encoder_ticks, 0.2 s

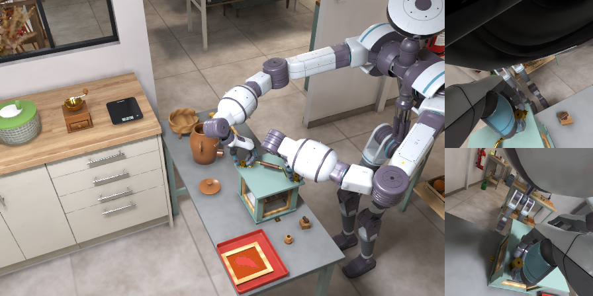R joints 89 16 -85 51 110 -110 -128, 739 -80 225, -1 1 -100, -97 23 1, 23, tips 21 36 154, 33 79 155, 9 79 154. L joints 80 32 -77 92 108 -108 -112, 565 91 224, 0 -1 -100, 100 8 0, 18, tips 20 -38 153, 34 -75 154, 8 -77 153. Torso joints 558. Base. Camera 1320 1166 1514, -27 -70 -66, -93 37 -1
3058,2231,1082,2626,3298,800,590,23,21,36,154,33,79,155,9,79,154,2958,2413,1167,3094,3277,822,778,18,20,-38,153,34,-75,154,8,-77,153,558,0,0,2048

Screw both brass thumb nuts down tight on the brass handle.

3064,2218,1071,2617,3285,780,559,7,21,38,153,33,76,155,9,76,155,2968,2406,1148,3092,3276,812,750,18,19,-38,153,34,-76,154,8,-79,153,558,0,0,2048
